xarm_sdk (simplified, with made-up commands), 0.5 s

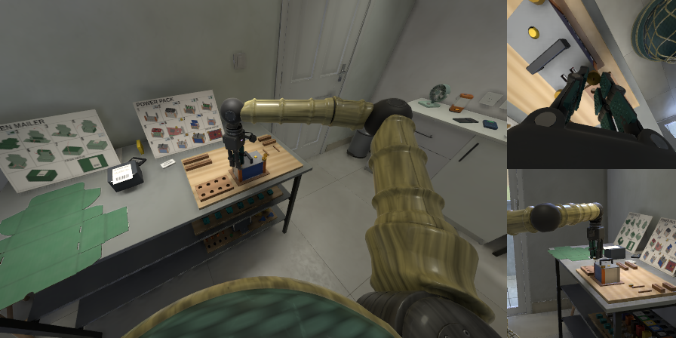R 701 -114 140, 0 0 -100, -78 63 0, 22. Camera 130 -24 618, 71 -21 -67, -28 -96 0
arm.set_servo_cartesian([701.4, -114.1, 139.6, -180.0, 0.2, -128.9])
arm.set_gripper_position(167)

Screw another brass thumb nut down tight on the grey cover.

arm.set_servo_cartesian([702.1, -114.1, 136.7, -180.0, 0.3, -129.0])
arm.set_gripper_position(1)
